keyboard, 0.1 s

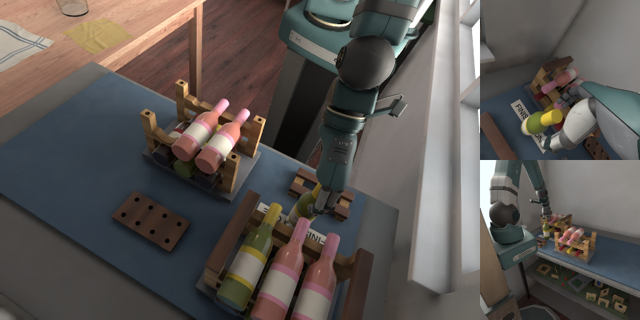R 213 431 260, 6 99 15, -22 15 -96, 70, tips 15 4 124, 24 89 125, 7 89 125. Base. Camera 1427, 11 81 58, 99 -13 0

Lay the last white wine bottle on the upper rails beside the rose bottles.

> d1 f1 k2 q4 j3
